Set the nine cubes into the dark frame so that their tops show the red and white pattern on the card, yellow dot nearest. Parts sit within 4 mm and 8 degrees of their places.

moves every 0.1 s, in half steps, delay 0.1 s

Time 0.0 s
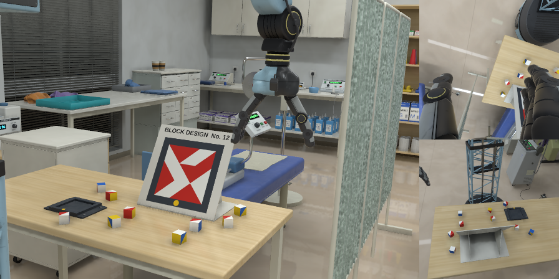C511 R542554542500600499403501524152t500408676i530590678m500590678r470590678e484395499

hold
Ri500503499r500503499
Ri500513494r500513494
Ri500520490r500520490
Ri500527483r500527483
Ri500521485r500521485
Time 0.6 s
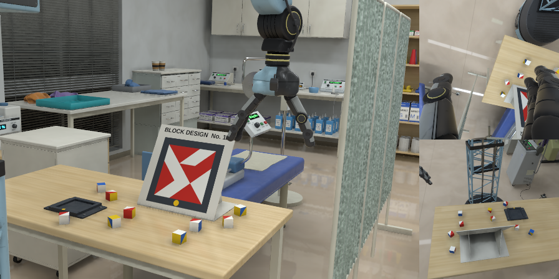C511 R542554542500600499403501524152t500408676i530606671m500590678r470606671e484395499

Ri500514489r500514489
Ri500507494r500507494
hold
hold
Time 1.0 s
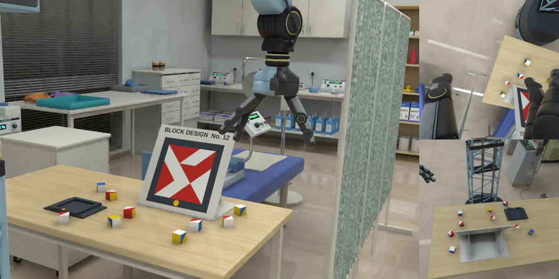C511 R542554542500600499403501524152t500407676i530624657m500590678r470624657e484395499

R497500503t500504500m500497500
R493500504t500507500m500493500
R481500512500502500500t500510500m500490500
R463500525500506500500t500510499m500490499
R442500541500510500500t500509499m500490499
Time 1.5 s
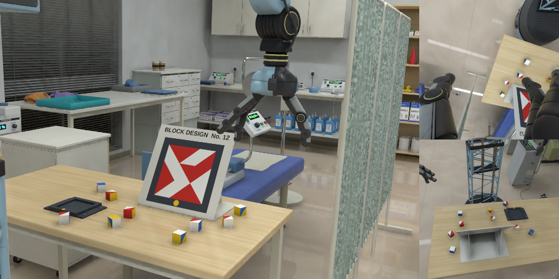C511 R540554543500600499403501524144t500415676i530625657m500582679r470625657e483394501

R423502556501512501500t500508500m500490500
R407504567501512501500t500507500m500490500
R402508570500514503500t500507500m500490500
R400510571500514503500t500507500m500489500
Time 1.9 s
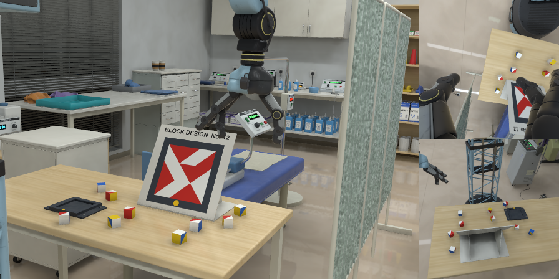C511 R528554552500600500405500531124t500424676i530625657m500571678r470625657e481387512

R400514571500514503500t500507500m500489500
R399516570500514503500t500508500m500489500
R399518570500514503500t500508500m500489500
R399520573500514503500t500509499m500489500
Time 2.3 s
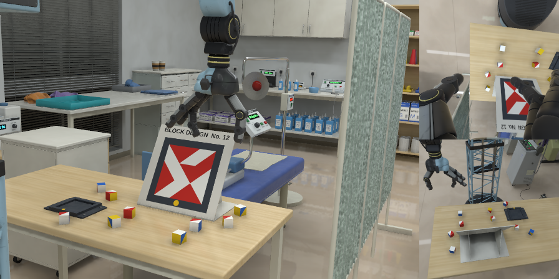C511 R504558569499600501410499543100t500433676i530625657m500556678r470625657e476382533

R399524573501514501500t500509499m500488500
R400526571501514501500t500509500m500488500
R399528570500514503500t500509500m500488500
R399530570500514503500t500509500m500490500
